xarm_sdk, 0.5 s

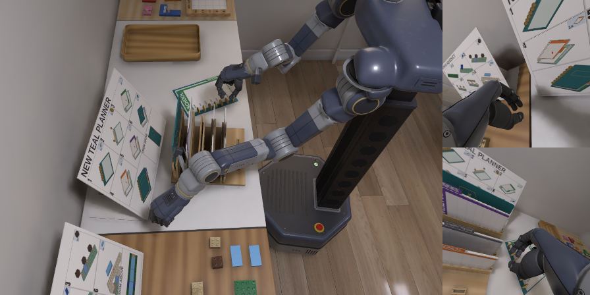R 430 33 182, 10 9 -99, 98 -20 8, 14, tips 15 32 124, 24 62 125, 6 61 125, -10 40 66, -22 39 59. L 567 469 96, 5 3 -100, -80 -60 -6, 8, tips 15 -36 125, 23 -58 126, 6 -58 125, -10 -40 66, -22 -39 59. Base. Camera 393 879 1075, 3 -57 -82, -99 -11 4
right.set_servo_cartesian([429.6, 33.3, 181.6, 175.1, -6.3, 79.1])
right.set_gripper_position(123)
right.move_thumb(15.1, 32.5, 124.4)
right.move_index(23.9, 61.5, 125.3)
right.move_middle(6.4, 61.3, 125.2)
right.move_ring(-9.7, 40.4, 66.2)
right.move_little(-21.6, 39.3, 59.2)
left.set_servo_cartesian([566.6, 468.7, 95.7, -176.7, -0.2, -53.3])
left.set_gripper_position(70)
left.move_thumb(14.7, -35.5, 124.8)
left.move_index(23.4, -58.3, 125.5)
left.move_middle(6.2, -58.4, 125.1)
left.move_ring(-10.1, -40.0, 65.7)
left.move_little(-21.8, -39.4, 59.2)
base.move(0.0, 0.0, 0.0)

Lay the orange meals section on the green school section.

right.set_servo_cartesian([423.2, 110.0, 192.9, 162.2, -1.1, 92.9])
right.set_gripper_position(125)
right.move_thumb(15.1, 32.6, 124.3)
right.move_index(24.1, 62.1, 125.5)
right.move_middle(6.4, 61.2, 125.2)
right.move_ring(-9.8, 40.6, 66.2)
right.move_little(-21.3, 39.1, 59.7)
left.set_servo_cartesian([566.7, 468.8, 95.5, -176.7, -0.2, -53.3])
left.set_gripper_position(69)
left.move_thumb(14.0, -34.7, 124.5)
left.move_index(23.5, -58.9, 125.6)
left.move_ring(-10.1, -40.0, 65.8)
left.move_little(-21.6, -39.4, 59.2)
base.move(-0.1, 0.1, 0.0)
